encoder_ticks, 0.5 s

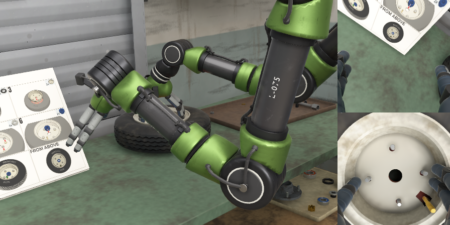R joints -20 36 71 3 -64 152, 726 -16 69, 17 -21 -96, -74 -67 1, 106, tips 0 -60 146, 12 64 146, -12 62 146. L joints 20 6 120 46 -82 98, 601 314 152, 61 10 -79, 42 -88 21, 126, tips 0 75 146, 12 -74 146, -12 -74 146. Torso joints 629. Base. Camera -338 877 505, 72 -63 -29, -67 -74 -4
1818,2453,2851,2079,1317,3781,106,0,-60,146,12,64,146,-12,62,146,2281,2116,3418,2574,1120,3161,126,0,75,146,12,-74,146,-12,-74,146,629,0,0,2048

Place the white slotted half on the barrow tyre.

1819,2451,2867,2083,1304,3777,29,0,-19,142,12,29,147,-12,28,146,2280,2116,3418,2573,1121,3161,126,0,74,146,12,-74,146,-12,-73,147,629,0,0,2049
